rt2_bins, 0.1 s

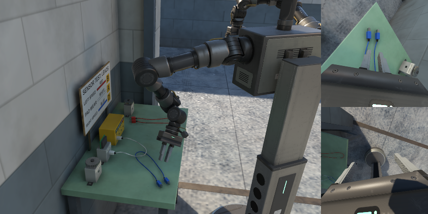R 549 -111 436, 0 0 -100, 0 -100 0, 110. L 26 569 83, -39 45 -81, 5 88 46, 21. Camera -951 980 869, 83 -33 -44, -36 -93 3

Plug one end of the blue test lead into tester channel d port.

0 128 128 128 128 128 128 0 119 124 121 131 128 137 207
